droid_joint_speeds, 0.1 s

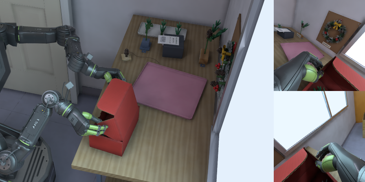R joints 55 34 -32 111 5 -96 118, 619 -257 983, 83 28 -48, 32 -95 0, 1, tips 16 42 123, 24 59 125, 7 57 125, -10 40 61, -21 40 55. L joints 87 13 -77 85 24 -73 140, 667 -49 982, 61 -63 -48, -72 -69 -1, 1, tips 16 -39 123, 24 -56 125, 7 -54 126, -9 -40 59, -21 -39 53. Torso joints 254. Base. Camera 771 -1142 2051, -3 71 -70, 100 8 5

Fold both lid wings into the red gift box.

[0.04, -0.26, -0.19, -0.05, -0.40, -0.26, 0.24, 1.00, 0.000, 0.000, 0.000, 0.000, 0.000, 0.000, 0.000, 0.000, 0.000, 0.000, 0.000, 0.000, 0.000, 0.000, 0.000, -0.03, -0.29, -0.04, -0.08, -0.27, -0.35, 0.31, 1.00, -0.001, 0.010, 0.000, 0.000, 0.000, 0.000, 0.000, 0.000, 0.000, 0.000, 0.000, 0.000, 0.000, 0.000, 0.000, 0.000, 0.000, 0.000, 0.00]
